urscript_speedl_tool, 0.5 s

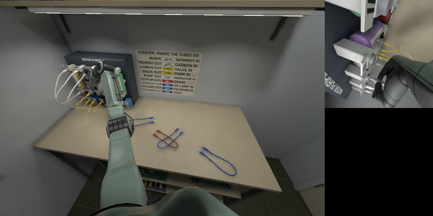R -518 346 705, -88 -14 46, -18 98 -3, 0, tips 23 41 128, 25 67 130, 8 55 75, -13 53 67. Base. Head -53 43. Camera 690, 0 68 73, 100 0 0

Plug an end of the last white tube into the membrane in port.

speedl(in_tool([0.010, 0.000, 0.002, 0.00, 0.00, 0.00]), a=5)
rq_move(255)
set_thumb([0.001, 0.003, 0.000])
set_index([0.002, -0.002, 0.000])
set_middle([0.000, 0.000, 0.000])
set_ring([0.000, -0.002, 0.000])
set_base([0.000, 0.000, 0.000])
set_head([0.00, 0.00])
